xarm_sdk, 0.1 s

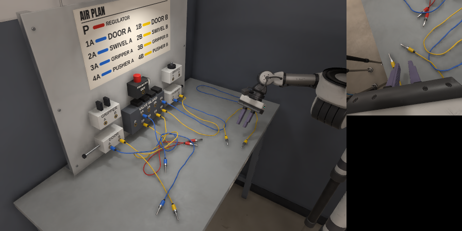R 540 -110 908, 12 53 -84, 98 -20 1, 22. Base. Camera 288 804 1576, 47 -67 -57, -82 -57 0
arm.set_servo_cartesian([539.7, -109.9, 907.7, 179.2, -33.3, 78.6])
arm.set_gripper_position(172)
base.move(0.0, 0.0, 0.0)

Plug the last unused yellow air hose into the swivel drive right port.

arm.set_servo_cartesian([509.7, -110.5, 891.2, 179.6, -32.2, 86.8])
base.move(0.2, 0.0, 0.0)
